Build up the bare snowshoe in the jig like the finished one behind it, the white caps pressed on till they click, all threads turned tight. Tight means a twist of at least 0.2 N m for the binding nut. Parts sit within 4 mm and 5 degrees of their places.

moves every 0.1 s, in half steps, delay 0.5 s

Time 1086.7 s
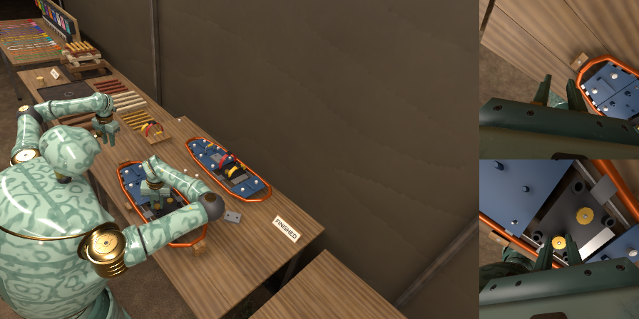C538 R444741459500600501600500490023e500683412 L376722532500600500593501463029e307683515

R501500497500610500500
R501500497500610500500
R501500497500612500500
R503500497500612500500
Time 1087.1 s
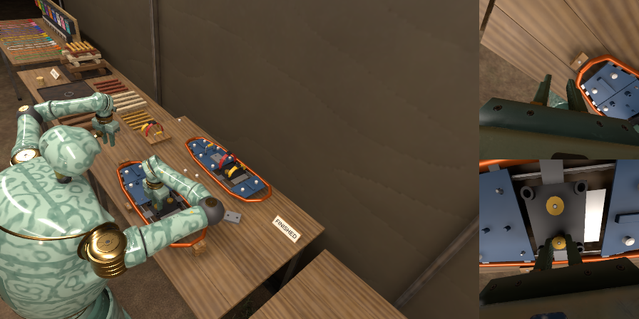C538 R444741459500600500562500421023e500689412 L376722532500600500593501463029e307683515

R503500497500610500500
R503500497500612500500
R503500497500604500500
R501500497500566500500
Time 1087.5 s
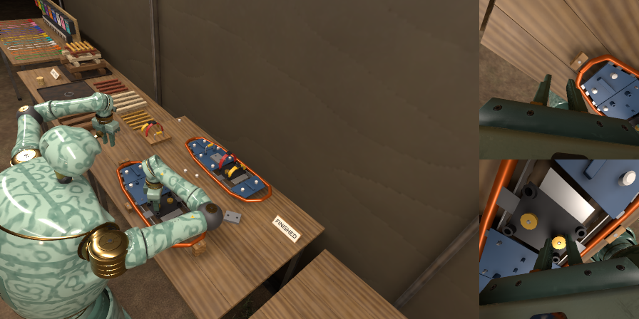C538 R444741459501600500485500401023e499696412 L376722532500600501593501463029e307684515

R501500497500526500500
hold
hold
R503500497500498500510
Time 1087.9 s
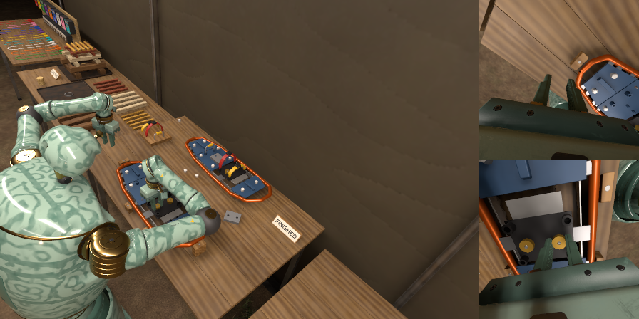C538 R444741459500600500418500442023e498703413 L376722532500600500593500463029e307684515

hold
hold
hold
R497498499500492500500
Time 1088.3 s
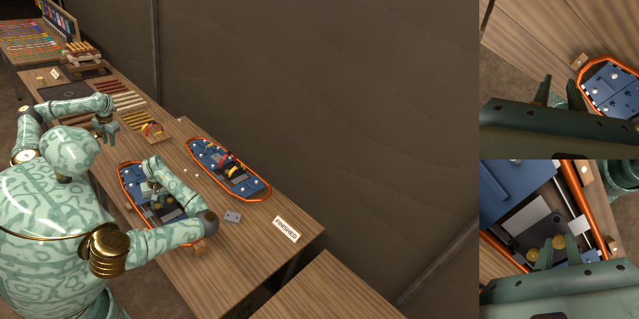C538 R444741459500600500408500460023e497704413 L376722532500600500593501463029e307684515

R497498499500454500500
R500498500500414500500
R500498500500394500500
R500500500500390500500e506472498
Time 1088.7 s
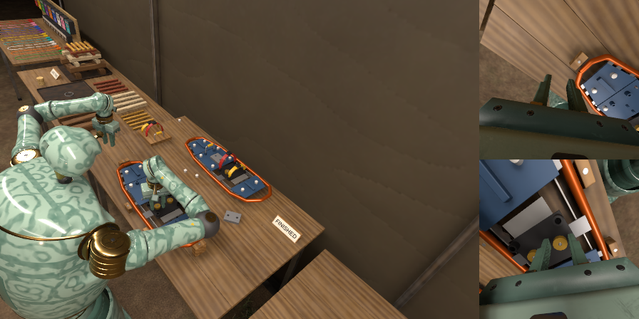C538 R445741459500600500408500460033e498704412 L376722532500600501593501463029e307684515

R499500498500388500500
R499498498500388500500
R500498500501388502500
R500498500501390502500
